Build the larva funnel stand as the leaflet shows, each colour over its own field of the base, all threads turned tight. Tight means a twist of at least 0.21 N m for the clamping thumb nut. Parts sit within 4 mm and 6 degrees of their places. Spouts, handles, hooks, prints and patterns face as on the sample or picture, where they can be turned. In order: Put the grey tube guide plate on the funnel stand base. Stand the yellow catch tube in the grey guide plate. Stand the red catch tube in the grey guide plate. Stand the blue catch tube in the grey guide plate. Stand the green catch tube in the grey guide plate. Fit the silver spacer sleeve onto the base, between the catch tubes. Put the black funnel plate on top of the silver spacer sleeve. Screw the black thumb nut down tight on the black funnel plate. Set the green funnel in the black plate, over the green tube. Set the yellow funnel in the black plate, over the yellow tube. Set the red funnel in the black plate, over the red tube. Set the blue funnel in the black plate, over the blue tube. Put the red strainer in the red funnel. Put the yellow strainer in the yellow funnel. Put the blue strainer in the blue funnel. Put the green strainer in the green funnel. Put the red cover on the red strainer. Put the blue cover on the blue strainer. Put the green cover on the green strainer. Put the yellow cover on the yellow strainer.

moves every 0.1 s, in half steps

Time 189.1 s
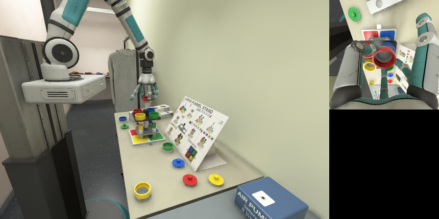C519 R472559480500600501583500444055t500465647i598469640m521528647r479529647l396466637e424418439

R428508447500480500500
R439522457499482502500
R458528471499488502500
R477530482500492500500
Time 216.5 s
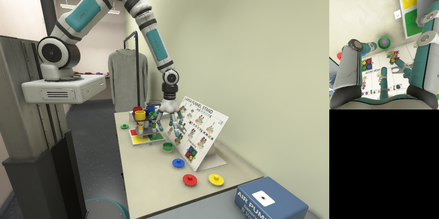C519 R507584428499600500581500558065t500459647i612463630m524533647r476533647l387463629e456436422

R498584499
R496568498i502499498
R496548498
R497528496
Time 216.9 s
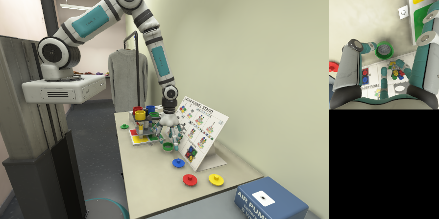C519 R507602428500600500582500558065t500459647i612463630m524533647r476533647l387463629e465446423

R499512497i500500499
R501504498
R498502499i501500499
Ri502499498
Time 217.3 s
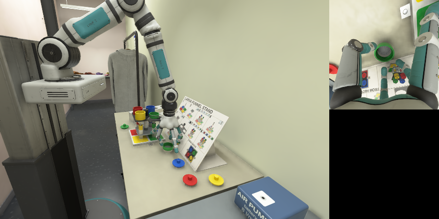C519 R507604428500600500582500558065t500459647i610464632m524533647r476533647l387463629e467448423

Ri502499498
Ri503499497
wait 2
R498500499
R498504499
R499512497
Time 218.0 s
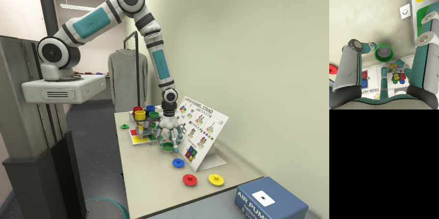C519 R507605428500600500582500558065t500459647i611464631m524533647r476533647l387463629e467449423

R497520496t500502500m499498500r501498500
R496522498
R498522499
R498514499
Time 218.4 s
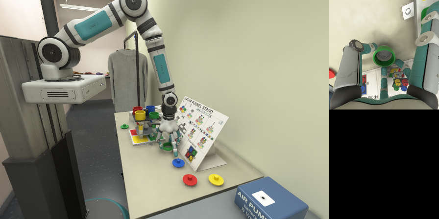C519 R507610428500600500582500558062t500461647i611464631m523532647r477531647l387463629e469452423

R499506497
R499502497
hold
hold
Rt500503500m498498500r501498500
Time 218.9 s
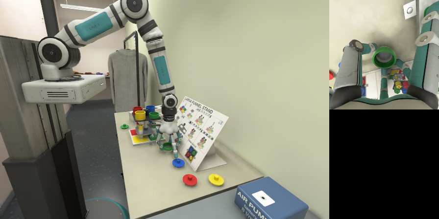C519 R507611428500600500582500558061t500461647i611464631m523531647r477531647l387463629e470453423

Rt500506500m496495500r503496500
Rt500506500r503496500
Rt500502500m499499500r504496500
Rt500505498i501500499m498497498r502497499l501501501
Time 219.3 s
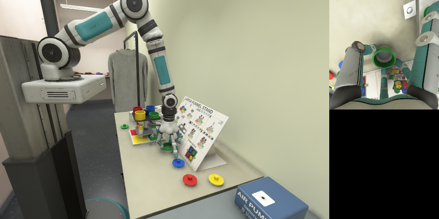C519 R507611428500600500582500558055t500464648i611464631m521529648r479529647l387463629e470453423

Rt500506497i498501501m497495498r503497498l505502505
Ri496501503r502497498l506502505
Ri497501503l506502505
Ri499500501l505502504
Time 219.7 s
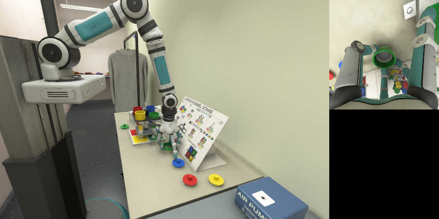C519 R507611428500600500582500558055t500465647i605466636m521529647r479529647l394466635e470453423

Rl506502505
hold
Ri499500501
R498494499l501500500
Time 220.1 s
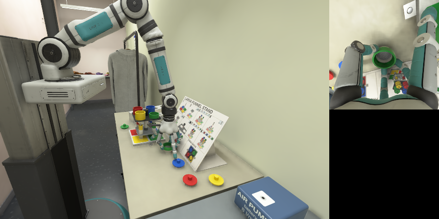C519 R507611428500600500582500558055t500465647i605466636m521529647r479529647l399467639e470453423

R498490499l499499499
R498478499l500500499
R497462496500498500500l502501501
R499442497500496500500
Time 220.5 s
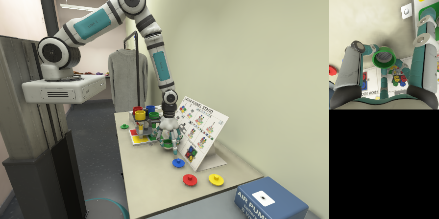C519 R507605428500600500581500559055t500465647i604466637m521529647r479529647l400468639e468450423

R499426497500496500500l503501502
R499412497500494500500
R499406497500492500500
R500406500500490500500
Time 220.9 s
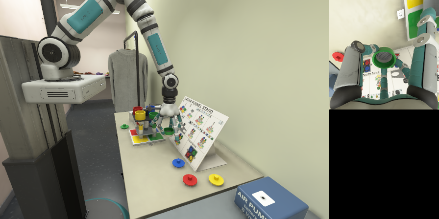C519 R507588427500600500578500562055t500465647i604466637m521529647r479529647l402468640e457436422

R499410506500490500500
R490418522502490501500
R478426541502490501500
R464440556500490500500
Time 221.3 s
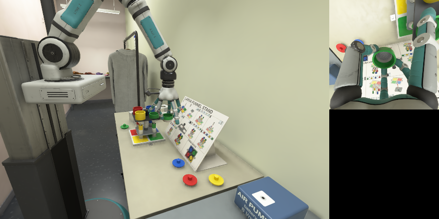C519 R505570433501600500573499568055t500465647i604466637m521529647r479529647l402468641e444426423

R453456566499492502500
R445472571499492502500
R443482572500492500500
R445494567502494501500
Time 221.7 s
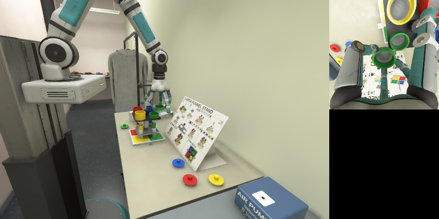C519 R493563450501600499568500573055t500465647i604466637m521529647r479529647l402468641e434420429

R452504557502496501500
R467512542
R479516525
R488514510
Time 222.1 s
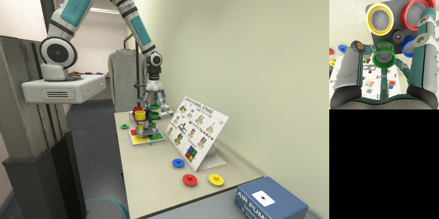C519 R486566459500600499568500574055t500465647i604466637m521529647r479529647l402468641e432420433

R495508502
R498504499
Rt500505499m496496498r503496499
hold
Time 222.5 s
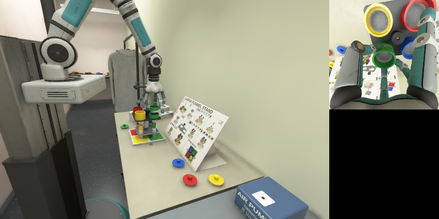C519 R486567459500600500568500574055t500465647i604466637m521529647r479529647l402468641e433421434

hold
R497502496
R497506496
R498508499
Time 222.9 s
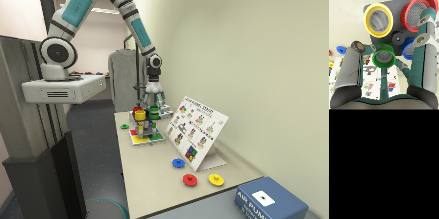C519 R486568459500600500568500574054t500465647i604466637m520529647r479529647l402468641e434421434

R498510499
R497510496
R497508496
R499508497
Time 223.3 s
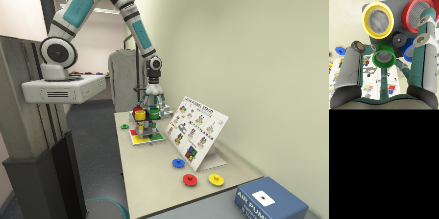C519 R486571459500600500568500574054t500465647i604466637m520529647r479529647l402468641e436422435

R498508499
R498508499
R497508496
R497510496
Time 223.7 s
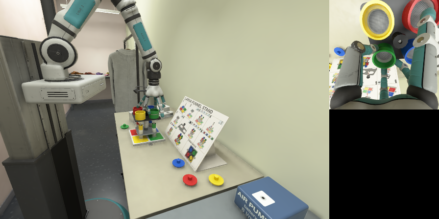C519 R486573459500600500568500574054t500465647i604466637m520529647r479529647l402468641e437423436

R499508497
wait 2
R496498498t500504499m498496499r502497499
Rt500502499m499498499r501499499
Rt500499500m500501500r500501500
R499496497
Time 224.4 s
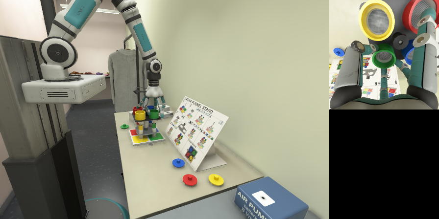C519 R486574459500600500568500574056t500464647i604466637m521529647r478529647l402468641e438424436

R499494497t500499500m500501500r499501500
R499490497t500499500m501501500
R497476496t500498500m502502500r499502500
R498462495t500495500i502499498m503503500r498503500l497499498
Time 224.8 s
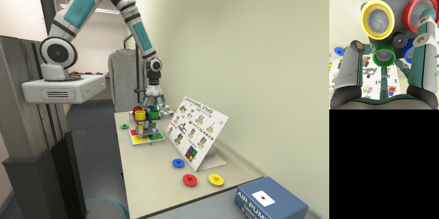C519 R486572459500600500568500574058t500463647i604466637m521531647r478530647l402468641e436423435

R505454480t500496500i505499496l491497494
R516456463500502500500i507498494l489496492
R527474440l490497492
R534494421500502500500t500504500i504499496m499498500r502498500l493498493
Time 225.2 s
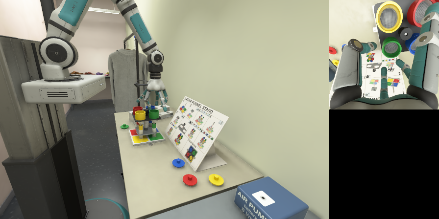C519 R490563451500600500568500573066t500458647i610464632m524533647r476533647l392465633e432419429

R539510410500502500500t500507500m496495500r504495500
R542518409500504500500t500510500m494492500r506492500
R542524409t500511500m494491500r506491500l498499499
R540526408498502499500t500507499m497495499r504495499
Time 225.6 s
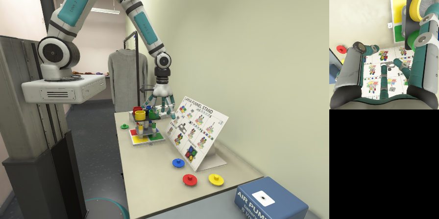C519 R499567432500600501570500572047t500469647i609465633m519526647r481526647l387464629e439422422

R538526407498502499500t500506499m496495499r504495499
R540528408498504499500t500503499m498498499r501498499
R539530410498504499500t500506497i502499498m497496498r503496498l502501502
R539530410498504499500t500501500i504499496m499499500r501499500l501500500
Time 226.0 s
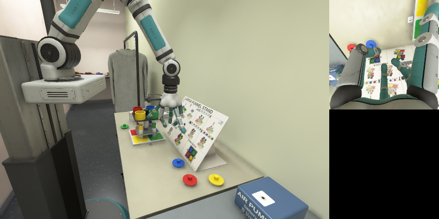C519 R508574412500600500571500570036t500476646i609465633m516522646r484521646l387463629e449428413

R539532410t500501500i503499497
R538536412501502498500t500503499i502499498m498497499r502498499l502501502
R538540416501504498500t500499501i504499496m500499501r500499501l499500499
R538544416498504499500t500501500i503499497m500499500r500499500l499500500
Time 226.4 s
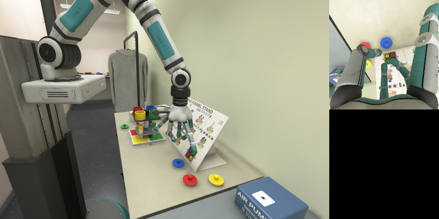C519 R517582393500600501573500568031t500478645i609464633m514520646r486520646l389464630e457437403

R537550420t500504498i501500499m498497498r502496498l503501503
R531556426498502499500t500498501i503499498m500500501r500500501l499500499
R526560437
R521560452499502497500i504499496l498499498
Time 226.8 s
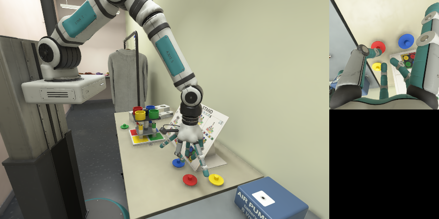C519 R525594377499600500574500567032t500476646i610464632m514520647r486519647l388464630e466451394

R513552469r500501500
R506540483498502499500
R501524494
R498512499
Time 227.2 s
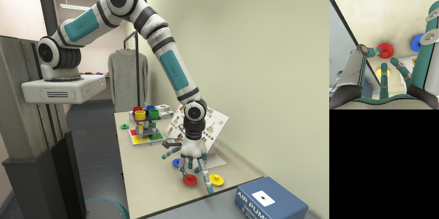C519 R527604372500600500575500566034t500475647i612464629m515520647r486520647l387463629e470459390

R500504500
hold
hold
hold
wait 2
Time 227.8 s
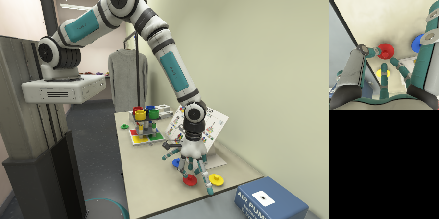C519 R527605372500600500575500566034t500475647i613464629m515520647r486520647l387463629e470460390

R496498503
hold
hold
hold
R498500499
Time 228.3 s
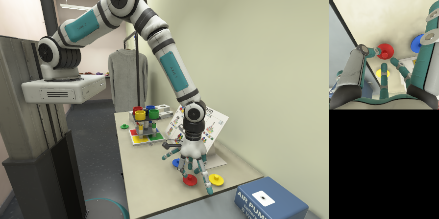C519 R527605372500600500575500566034t500475647i613464629m515520647r486520647l387463629e470459391

R500504500
R500512500
R497520501t500502500m498498500r501499500
R497524501m499498499
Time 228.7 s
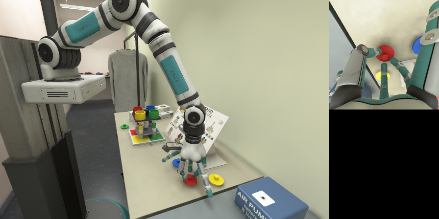C519 R527608372500600500575500566032t500476647i613464629m514519647r486520647l387463629e471462390

R498520499t500505498i497501502m497496498r502497499l503501502
R498514499t500502500i500499500m499498500r500499500l500501500
R498506499t500501500i501499499m499500500r500499500l499500499
Rt500503499i499500502m498498499r502497499l501500501
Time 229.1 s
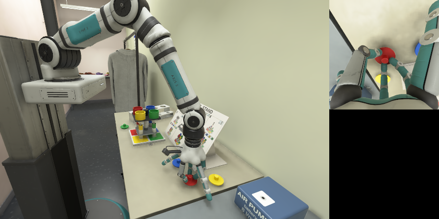C519 R527611372500600500575500566027t500479646i612463629m512517646r487518646l388464630e472464390

R497500501t500499500i501500500m499500500r500501500l499499499
Rt500502499i499501501m499498499r501498499l501500501
Rt500500501i501500499m500500501r500500501l499500499
Rt500503501m498497501r502497501
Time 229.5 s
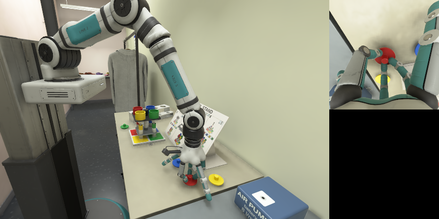C519 R527612372500600500575500566024t500480646i612464630m511516646r487517646l388464630e472465390

Rt500503501
Rt500505500m497496500r503496500
Rt500505500m497495500r504495500
Rt500505500m499499500r501499500
